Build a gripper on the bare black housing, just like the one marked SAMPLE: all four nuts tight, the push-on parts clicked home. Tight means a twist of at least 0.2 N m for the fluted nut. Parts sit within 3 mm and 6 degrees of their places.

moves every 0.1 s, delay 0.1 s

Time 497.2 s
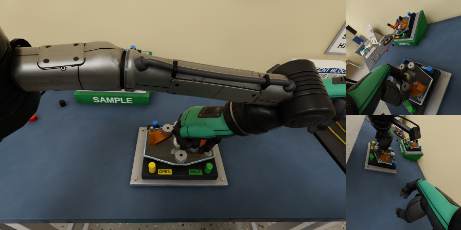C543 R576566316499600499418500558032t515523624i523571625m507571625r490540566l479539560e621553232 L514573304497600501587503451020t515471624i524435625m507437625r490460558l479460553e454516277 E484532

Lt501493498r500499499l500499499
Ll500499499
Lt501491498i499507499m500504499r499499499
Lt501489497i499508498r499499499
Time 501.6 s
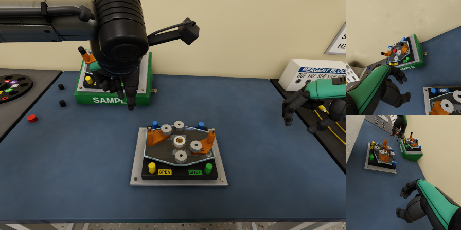C543 R576566316499600499418500558032t515523624i523571625m507571625r490540566l479539560e621553232 L472559326498600504546505411030t515475624i524431625m507430625r490459566l478461560e408511266 E484532

L448506524501497500500
L448508524501497501500
L449509524501497501500e482506486
L449511524501497500500
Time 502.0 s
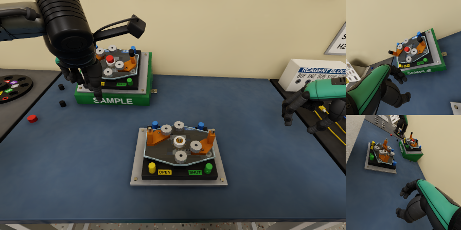C543 R576566316499600499418500558032t515523624i523571625m507571625r490540566l479539560e621553232 L451562336498600505549506413030t515475624i524431625m507430625r490459566l478461560e397515260 E484532

L450511524501497500500
L450515524
L451517524501498501500
L453522522502497500500
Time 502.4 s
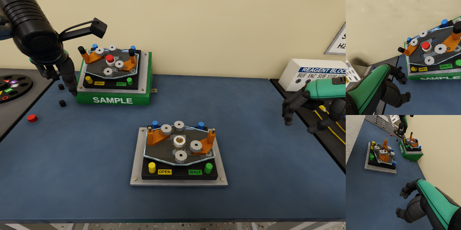C543 R576566316499600499418500558032t515523624i523571625m507571625r490540566l479539560e621553232 L431567347497600505552506415030t515475624i524431625m507430625r490459566l478461560e391519255 E484532

L457525520e495511497
L467528515501498500500
L479528510
L491524505
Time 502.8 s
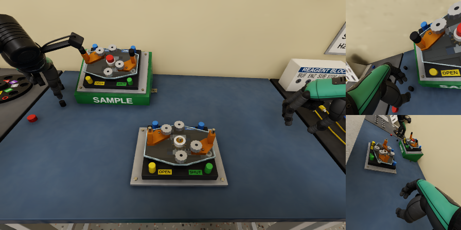C543 R576566316499600499418500558032t515523624i523571625m507571625r490540566l479539560e621553232 L415577354497600506555506416030t515475624i524431625m507430625r490459566l478461560e389524254 E484532

L497517502
L500508500
hold
hold
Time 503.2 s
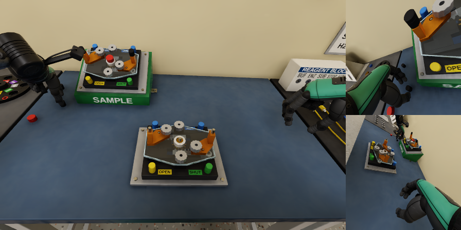C543 R576566316499600499418500558032t515523624i523571625m507571625r490540566l479539560e621553232 L413583355497600506555507417030t515475624i524431625m507430625r490459566l478461560e389527255 E484532

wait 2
L501505500t500498500i500501500m500501500
L501510500t500496500i500504500m500504500
L501511500t500496500
L500507501t500496500i500504500m500504500
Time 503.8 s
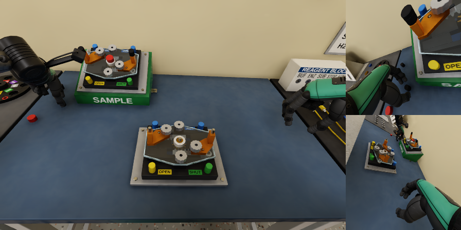C543 R576566316499600499418500558032t515523624i523571625m507571625r490540566l479539560e621553232 L413585355497600507555507417027t515474624i524432625m507432625r490459566l478461560e389528255 E484532

L500504500t500496500i500504500m500504500
Lt499496500i500504500m500504500
Lt499496500i500504500m500504500
Lt500496500i500505500m500504500
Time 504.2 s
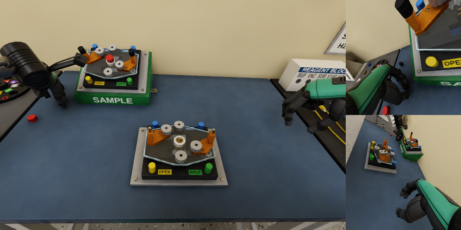C543 R576566316499600499418500558032t515523624i523571625m507571625r490540566l479539560e621553232 L414587355497600507555507417017t515469624i524437625m507437625r490459566l478461560e389529255 E484532

Lt500496500i500505500m500504500
Lt500498500i500504500m500504500
L500498500t500496498i499501499m500501499
L500492500t501491497i499503498m499502498r500500498l501500498
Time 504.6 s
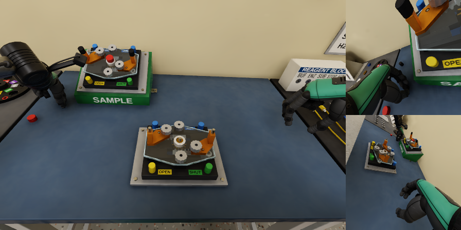C543 R576566316499600499418500558032t515523624i523571625m507571625r490540566l479539560e621553232 L414587355497600507555507417010t515466625i524441626m507441625r490459566l478461560e389529255 E484532

L502482499t502485495i499505498m499504498r500500497
L509469495i499506498m500505498l501500497e500484498
L517460490t501488496i499507498m500506498r500500497
L528458484i498508497m500507497r500500497l501500497
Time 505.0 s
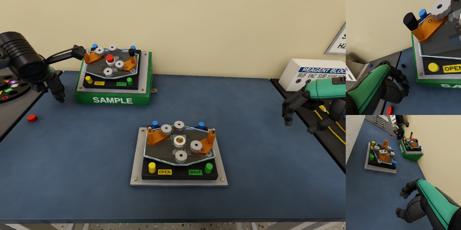C543 R576566316499600499418500558032t515523624i523571625m507571625r490540566l479539560e621553232 L415581354497600507555507417008t515463624i524441625m506440625r490459563l479461557e389526254 E484532

L536462479
L542467476r500500497l500500498
L545472474i499507498m500506498l500500498e507482503
L547476473
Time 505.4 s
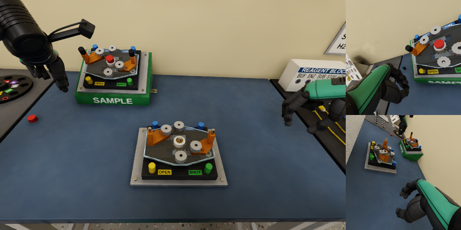C543 R576566316499600499418500558032t515523624i523571625m507571625r490540566l479539560e621553232 L428565347497600507555508417007t515464624i523441625m506441625r490460560l479461554e390519254 E484532

L548479472r500499498l500499498
L549482472
L550485471
L550488471r500499498l500499499e521486515
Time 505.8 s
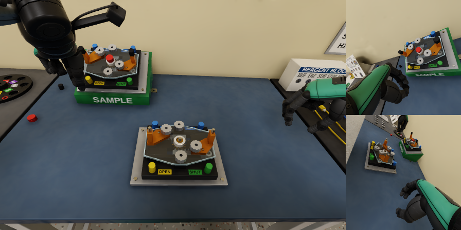C543 R576566316499600499418500558032t515523624i523571625m507571625r490540566l479539560e621553232 L447556335497600507555508417007t515464624i524442625m506441625r490459558l479460552e394513257 E484532

L550489471e526485515
L551492471e527488516
L551495470e531490517
L550499471e534484514
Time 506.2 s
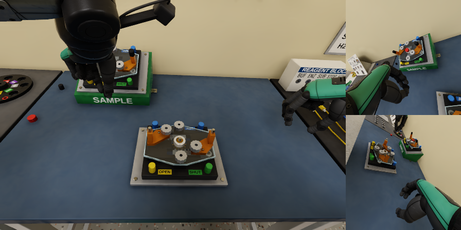C543 R576566316499600499418500558032t515523624i523571625m507571625r490540566l479539560e621553232 L467552323497600507555508417007t515464624i524442625m506441625r490458556l478459551e404508263 E484532

L546504473e535482511
L536512479e530490510
L524519485e520500509
L512520493
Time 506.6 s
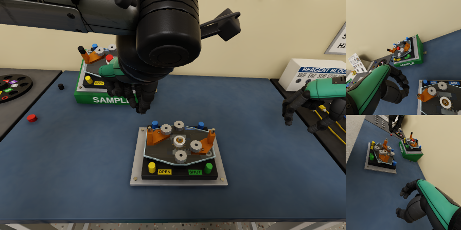C543 R576566316499600499418500558032t515523624i523571625m507571625r490540566l479539560e621553233 L485554312496600507555508417007t515464624i524442625m506441625r490458556l478459551e417502268 E484532

L504515498
L500509500
hold
hold
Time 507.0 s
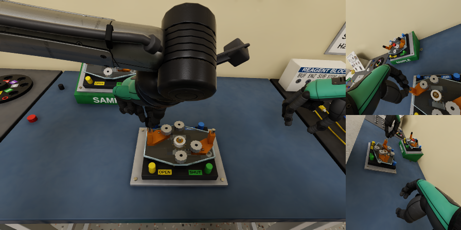C543 R576566316499600499418500558032t515523624i523571625m507571625r490540566l479539560e621553232 L488560310497600507555507417007t515464624i524441625m506441625r490458556l478459551e420504270 E484532

hold
L500501499501500500500
L500504499
L500507499t500489497m499507497r499499500l500499500
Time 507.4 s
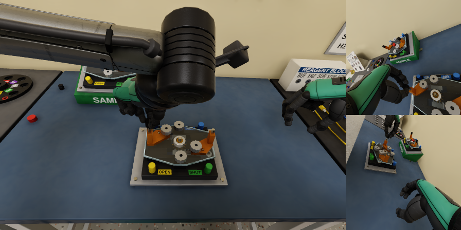C543 R576566316499600499418500558032t515523624i523571625m507571625r490540566l479539560e621553232 L488561310497600508555508417007t515464624i524441625m506441625r490458556l478459551e420504270 E484532

L500507500
L500505500
hold
hold
